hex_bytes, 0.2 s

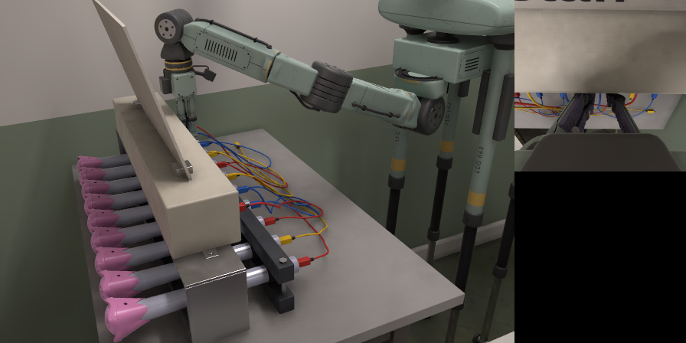R -191 421 1082, 0 100 0, -39 0 92, 17. Base. Camera 600, -2 45 89, 100 4 0

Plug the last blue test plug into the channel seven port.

800800800800800800CEA800800800
